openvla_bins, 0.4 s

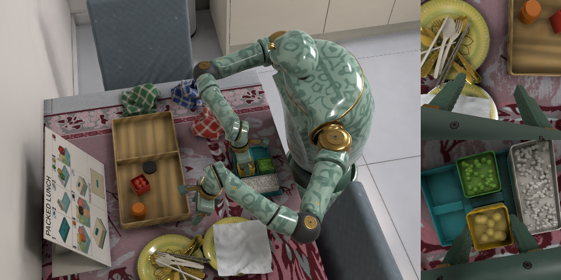R 127 90 1915, 19 58 79, 18 77 -61, 54. L -48 226 1692, -33 58 75, 2 -79 62, 76. Base. Camera 1629, -1 -61 -79

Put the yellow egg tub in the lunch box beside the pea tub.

128 130 130 128 128 128 113 128 128 128 128 128 128 176 128 128 128
